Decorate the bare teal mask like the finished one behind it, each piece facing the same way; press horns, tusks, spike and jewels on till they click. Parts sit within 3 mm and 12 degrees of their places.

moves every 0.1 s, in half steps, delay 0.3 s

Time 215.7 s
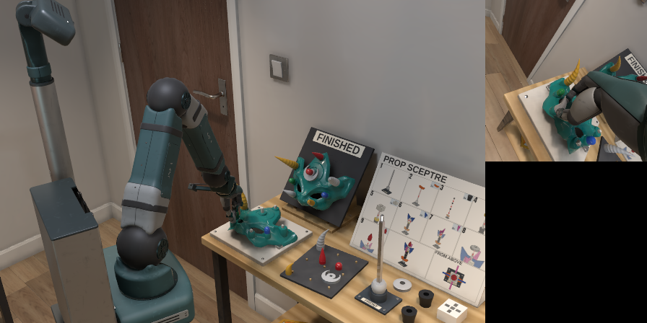C527 R478757663500600500541500591001t515535623i516559624m507544571e450630591

R500518500
R500524500m500500497
R502528501
R502530501m500500497
R502532501
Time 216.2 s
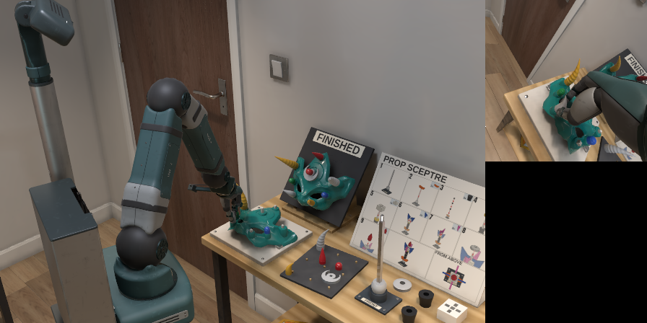C527 R478757663500600501541499591001t514535623i516559624m507544567e451631592

R500534500
Rm500501499
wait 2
R500524500
R500514500
R500506500
R500500500
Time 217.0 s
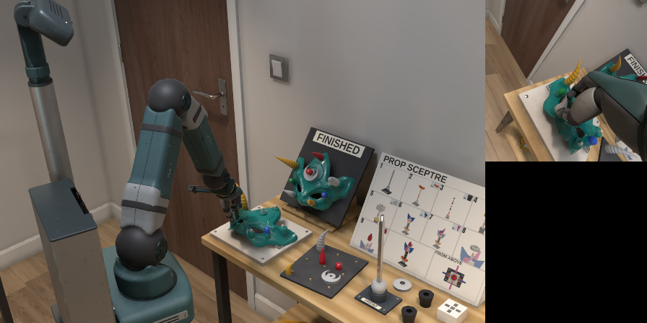C527 R478758663500600501541499591002t514535623i516558624m507545563e451631593

R500496500
R500496500
R500496500
hold
hold
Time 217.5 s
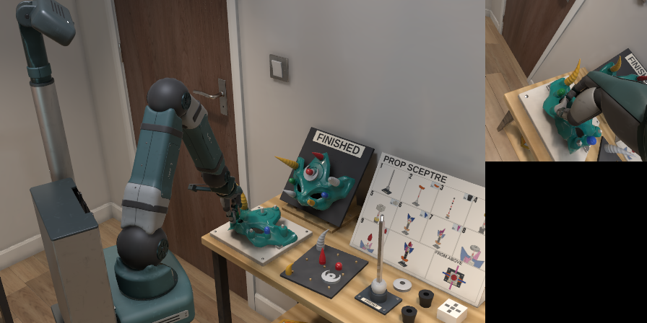C527 R478757663500600500541500591001t514535623i516559624m507545563e450631591

R500498500t503523491i503478490
R500502500t500501500i500499500
Rt500498500i498502500
Rt499497500i497504500
Rt500497499i499504499
R500502500i499503500
Ri499499500
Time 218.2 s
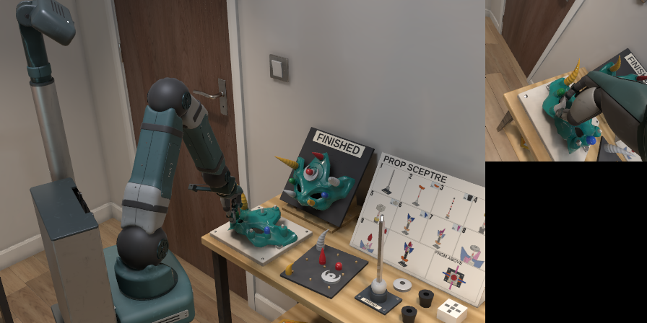C527 R478757663500600500541500591005t515533623i518560625m507545563e450631592

Rt500496501i499501501m500499505
R500488500i499502501m500499506
R500468500i499503501m500500506
R512460487498508506500t501497501i499503500m500500504
R532468466493526515500t501498501i500503500m499501503
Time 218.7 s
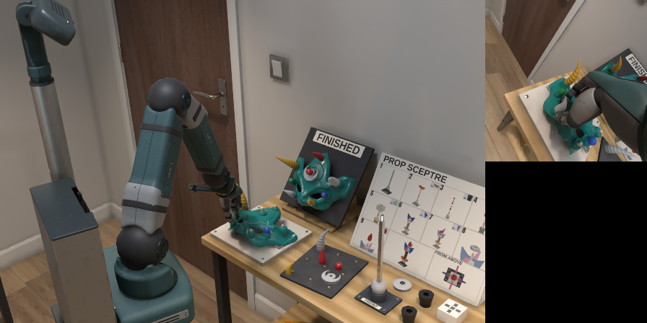C527 R478757663500600500541500591009t514529623i516563624m507544564e450631592

R553484446490544524500i500502500m499500502
R567500433488556530500m500500502
R574512425488562532500m500500502
R577518422488564532500m500500502
R579518422488566530500
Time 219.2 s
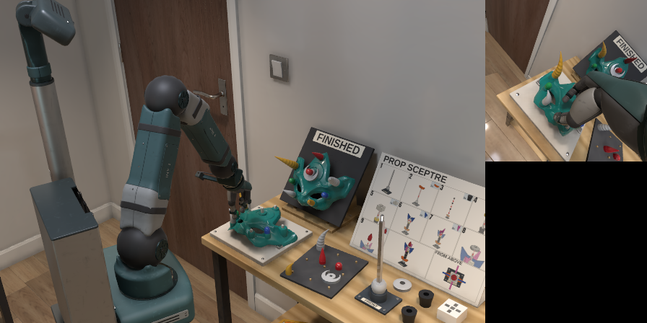C527 R483750657490599497555508583016t515525624i516568625m506544571e450627584

R577518422489566528500m500500501
R576518419489566528500
R576516419490566526500
R574518419488568525500
R572518418488568525500
